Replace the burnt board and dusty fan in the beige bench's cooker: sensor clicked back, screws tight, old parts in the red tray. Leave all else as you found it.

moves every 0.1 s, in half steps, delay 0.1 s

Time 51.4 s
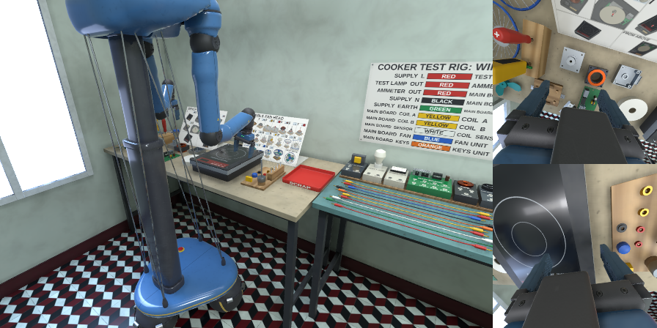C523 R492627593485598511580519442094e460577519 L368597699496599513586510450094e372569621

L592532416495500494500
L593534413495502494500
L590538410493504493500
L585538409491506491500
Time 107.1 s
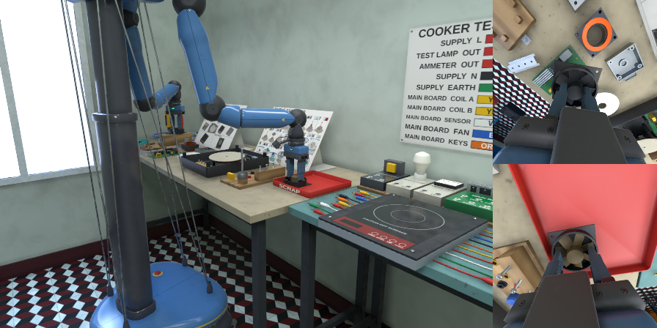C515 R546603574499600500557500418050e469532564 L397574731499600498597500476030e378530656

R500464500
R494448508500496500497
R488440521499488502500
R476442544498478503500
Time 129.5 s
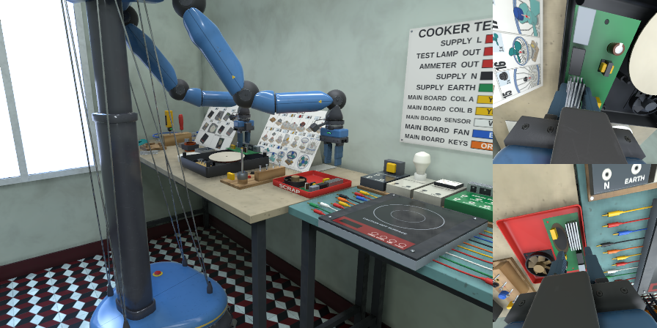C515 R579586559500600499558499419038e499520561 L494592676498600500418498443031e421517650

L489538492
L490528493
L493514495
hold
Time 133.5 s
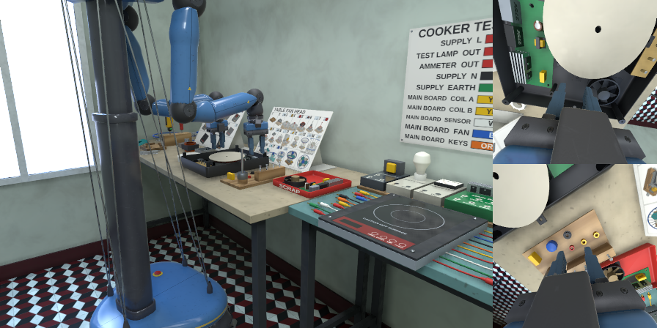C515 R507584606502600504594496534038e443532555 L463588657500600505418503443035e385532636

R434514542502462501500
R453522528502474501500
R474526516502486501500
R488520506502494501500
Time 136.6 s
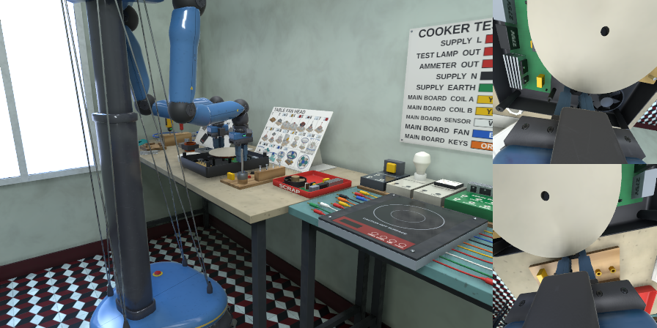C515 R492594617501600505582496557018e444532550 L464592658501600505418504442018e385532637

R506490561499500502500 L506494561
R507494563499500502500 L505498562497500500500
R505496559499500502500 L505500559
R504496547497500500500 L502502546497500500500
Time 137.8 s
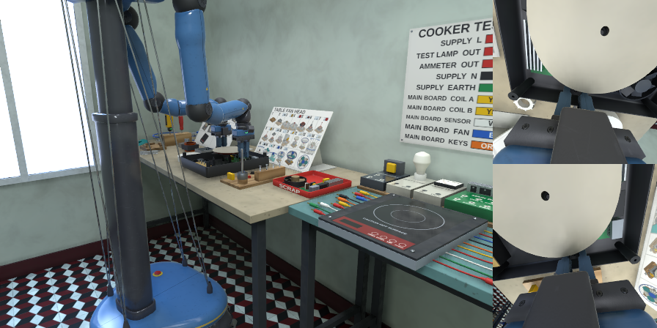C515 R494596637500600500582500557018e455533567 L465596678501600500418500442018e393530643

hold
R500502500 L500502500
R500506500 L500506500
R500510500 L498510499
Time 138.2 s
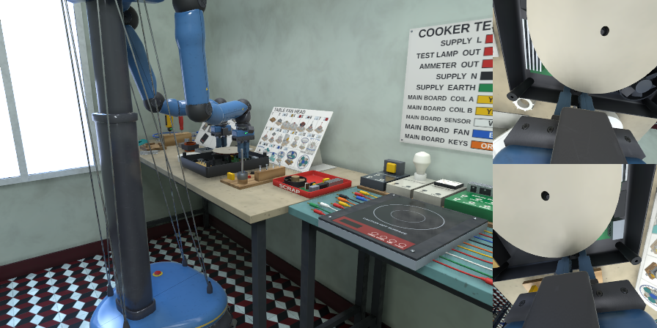C515 R494596637500600500582500557018e455533567 L465597678500600500418500442018e393530643

R498512499 L498512499
hold
R500500500 L500500500
R500498500
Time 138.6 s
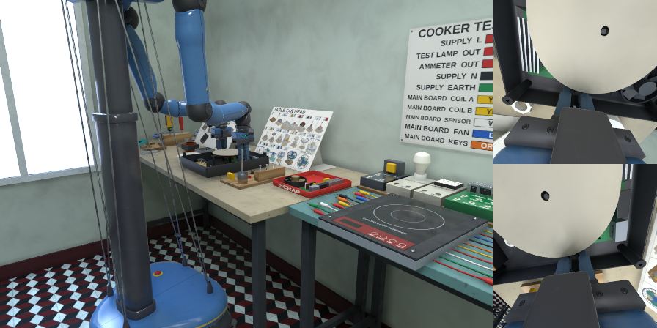C515 R494599637500600500582500557018e455533567 L465599678500600500418500442018e393530644

hold
L498498499
R500502500 L498502499
R500506500 L500508500
R500510500 L500510500
R500512500 L500512500
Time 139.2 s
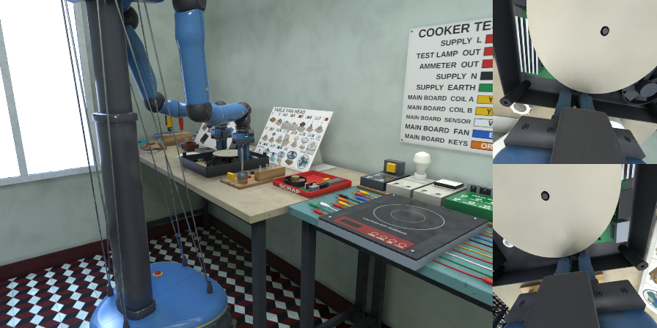C515 R494600637500600500582500557018e455533567 L465600678501600500418500442018e394530644

R500508500 L500508500
L500500500
hold
hold
R500502500500500500518 L500502500500500500518
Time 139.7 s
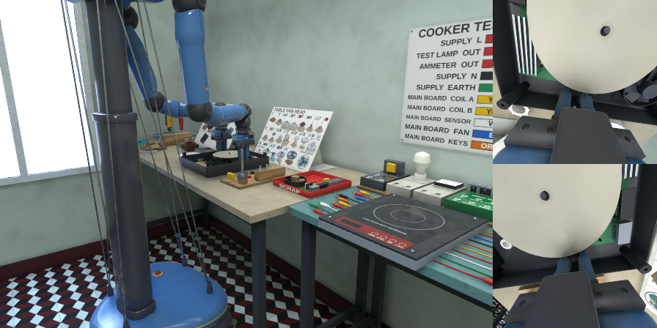C515 R494601637500600500582500557018e456533567 L465601678500600500418500442018e394530644

hold
hold
hold
hold
hold
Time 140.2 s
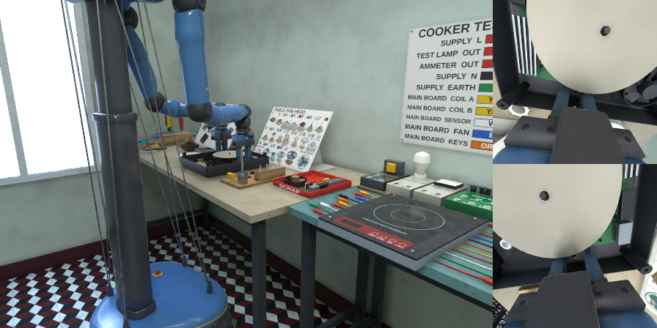C515 R494602637500600500582500557036e456533567 L465602678500600500418500442032e394530644

R498484499 L498486499
R498460499 L498466499
R494444498500506500504 L497450500
R483436496500514500500 L493442503
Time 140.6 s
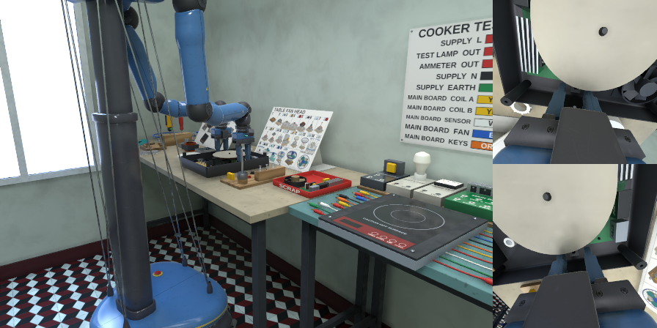C515 R494598637500600500582500557036e455533567 L465598678501600500418501442036e393530644

R459440488498532499500 L479444509
R428450477498560499500 L457454519498500499500
R409468470498578499500 L447464524498498496500
R404486469499584502500 L448470522498498496500
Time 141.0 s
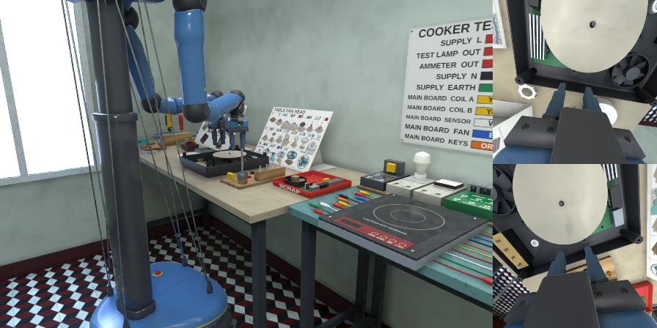C515 R485585634501600500594499534040e452533561 L460587680501600500418501442036e389531643

R414502473500586503500 L459476517498500499500
R432514479500582503500 L474482513
R452524485500570503500 L485490507500500500500
R465534487502558501500
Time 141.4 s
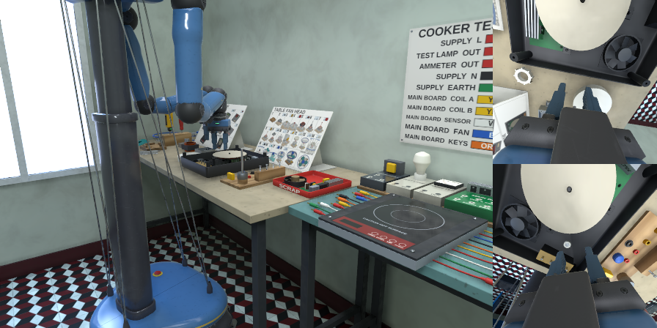C515 R466584628500600499596499471040e450532551 L451581684503600499419502442036e383532641

R475536490502540501500
R485534494500520500500
R494522498
R498510499
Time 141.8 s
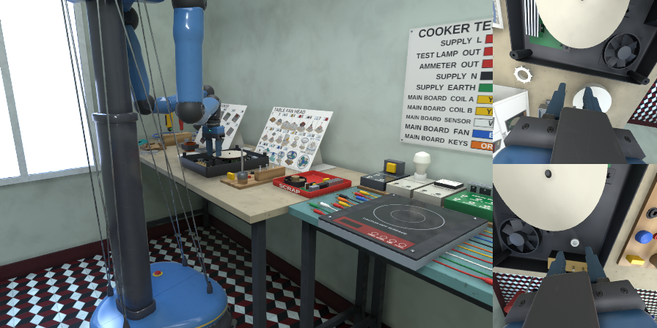C515 R461592626500600500582500443040e451532547 L451581684504600499419502442036e383532641

R500502500
hold
hold
hold
R500516500
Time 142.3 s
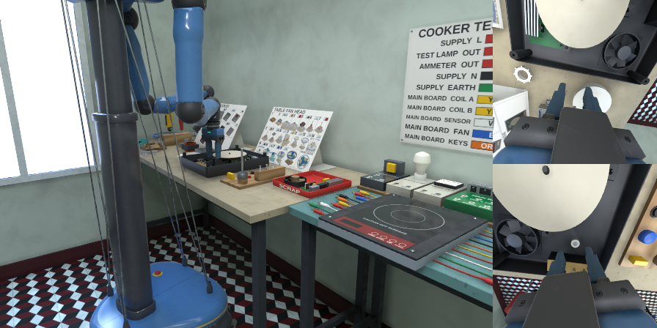C515 R461593626500600500582500443040e451532547 L450581684503600499419502442036e383532641

R501536498
R500550497502502501500
R500554497
R500546497
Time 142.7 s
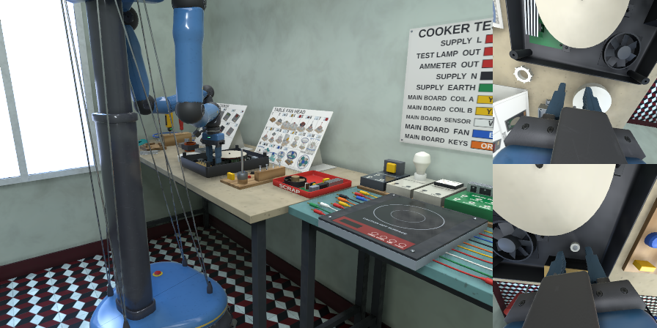C515 R461600626500600500582500442040e451532547 L450581684504600499419502442036e383532641

R500532500
R500518500
hold
hold
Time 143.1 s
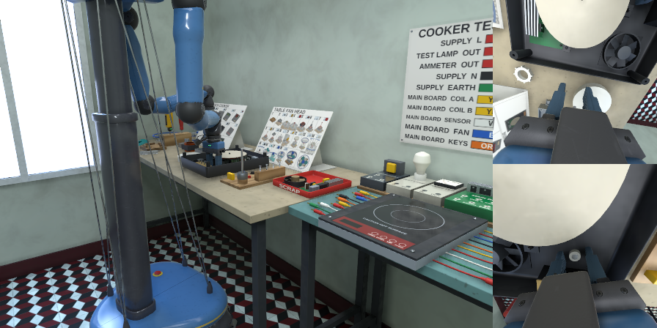C515 R461608625500600500582500442040e451532548 L450581684504600499419502442036e383532641

R500498500500500500470
hold
hold
hold
hold
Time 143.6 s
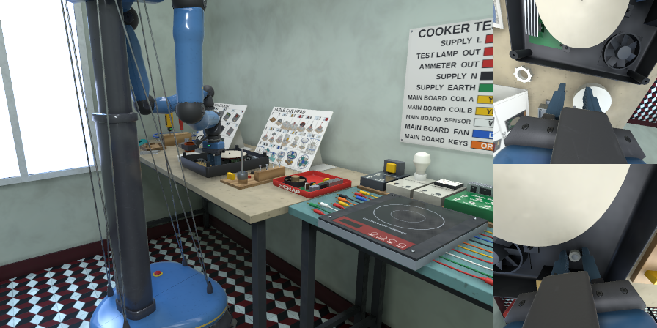C515 R461608625500600500582500442022e451532548 L450581684503600499419502442036e383532641

hold
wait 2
R500472500
R504442505
R513424524
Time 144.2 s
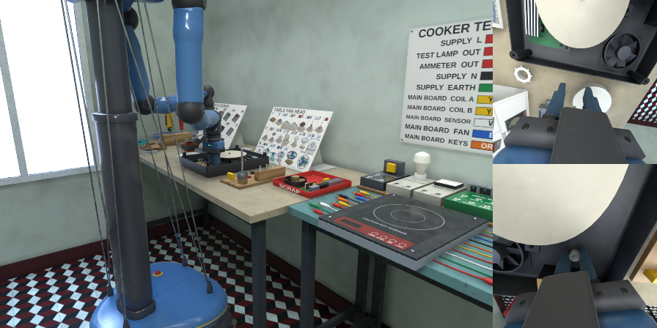C515 R461605625500600500582501442021e451532547 L450581684503600499419502442036e383532641

R525418547
R542436576
R552460593
R552480590
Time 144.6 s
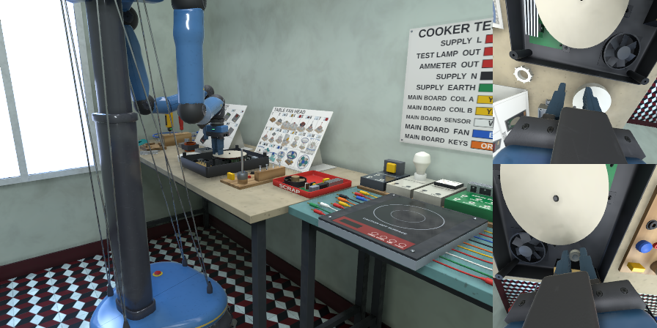C515 R466589635499600501582501442021e452533557 L450580684504600499419502442036e383532641

R542494576
R531504553
R520508534 L498498499
R508504516
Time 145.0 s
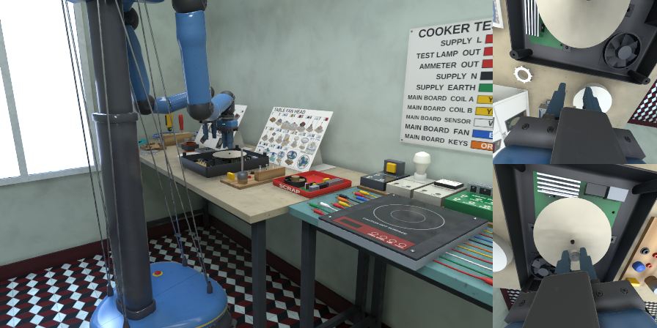C515 R476587652499600500582500442021e456532575 L451581684503600499419502442036e383532641

hold
R500500500
hold
hold
hold
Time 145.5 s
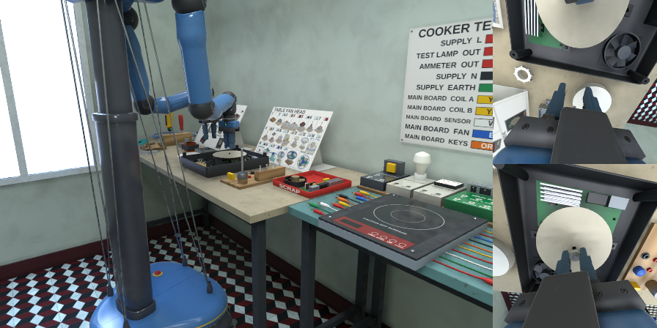C515 R477588655500600500582500442021e457532577 L450581684504600499419502442036e383532641

R497514500
R497530500
R499530502
R499522502
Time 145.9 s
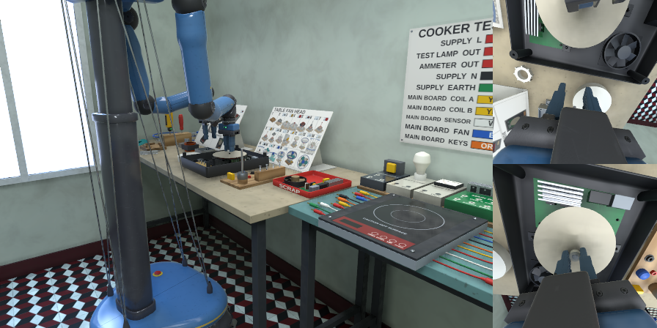C515 R476592655500600500582500442021e457532577 L450581684504600499419502442036e383532641

R500518500
R500518500
hold
R500518500
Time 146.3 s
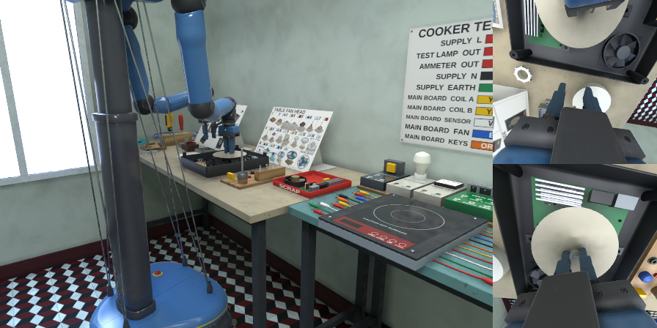C515 R476594655500600501582500442021e457532578 L450580684504600499419502442036e383532641

hold
hold
hold
R500510500
R500504500
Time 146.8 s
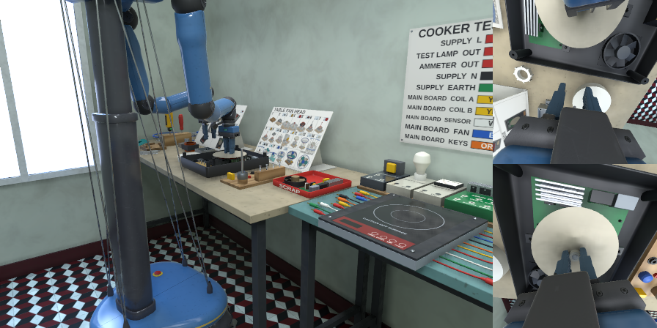C515 R476594655500600500582500442021e457532578 L450580684504600499419502442036e383532641

R500500500
R500496500
hold
hold
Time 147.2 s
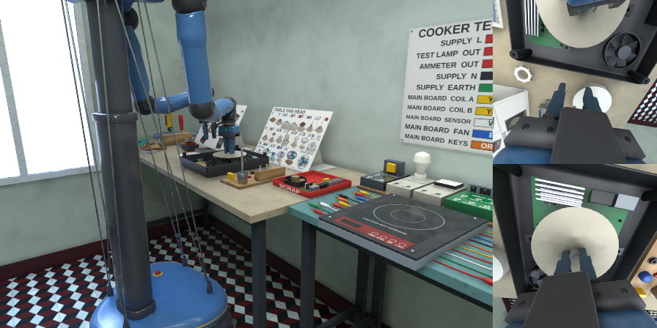C515 R476594655500600500582500442021e457532577 L450581684503600499419502442036e383532641

hold
hold
R502494501500500500519
hold
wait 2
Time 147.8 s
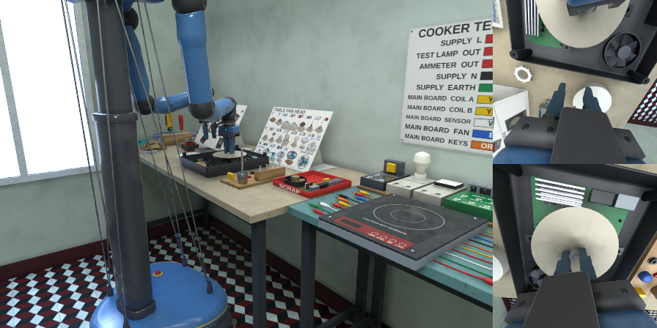C515 R476594655499600500582500442021e457532577 L450581684504600499419502442036e383532641

R500496500
hold
R498488499 L507500505497490500540
R500462500 L514498515496470502540
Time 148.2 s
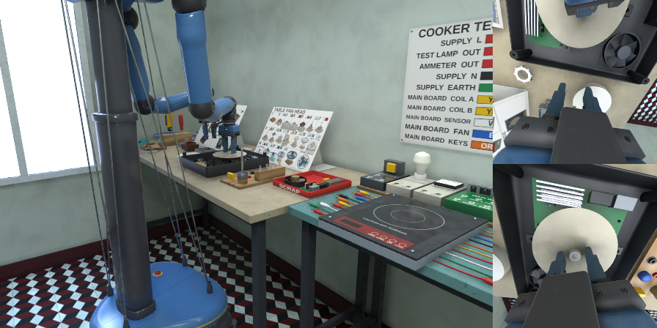C515 R477593655500600500582500442040e457532577 L450581684503600498419502441036e383532641

R514450505499502502540 L525496527495448504540
R537456516499504502540 L535496537492426504540
R563468529499504502540 L544494545489414505540
R584480540499502502540 L549494552489410505540
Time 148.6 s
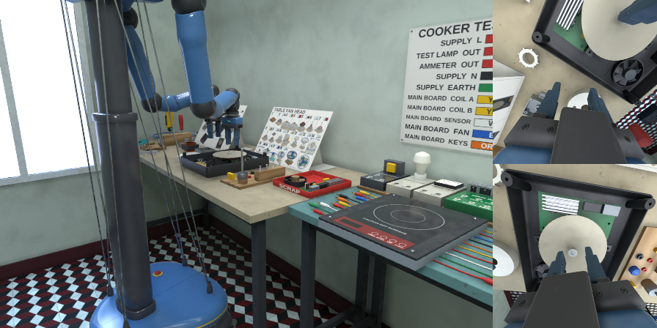C515 R482583657499600500581501441042e458531580 L457580691502600494454496411061e390530646

R586486541499502502540 L551494553489410505500
R567488533499502502530 L550496550489414505500
R541490519 L543494543490426503500
R515494506 L531494532493446503500
